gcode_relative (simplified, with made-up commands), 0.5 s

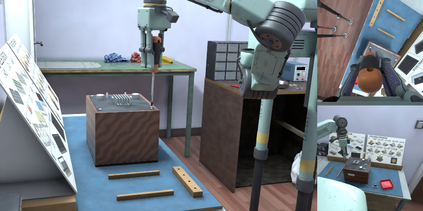R 605 69 306, 0 0 -100, 89 46 0, 29. Base. Camera 868 1120 441, -25 -94 -24, -97 25 4

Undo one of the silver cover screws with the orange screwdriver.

G91 G1 X-0.7 Y0.0 Z4.1 A-0.1 B-0.1 C-42.1 S0.0
